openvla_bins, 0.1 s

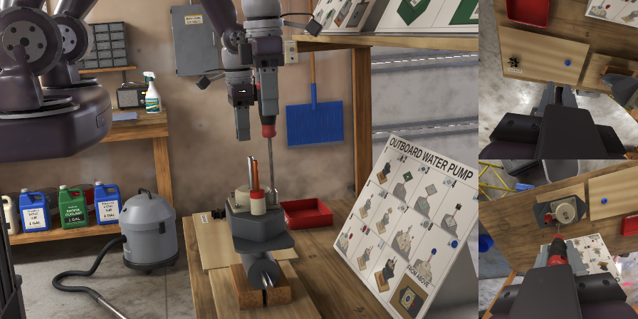R 53 -94 1000, 7 97 22, -10 -21 97, 33. L 9 -59 1327, 7 97 23, 14 22 -97, 19. Base. Camera 533, -7 -97 -23

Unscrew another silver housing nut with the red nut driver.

129 127 128 128 128 127 130 128 128 128 128 128 128 52 128 128 128
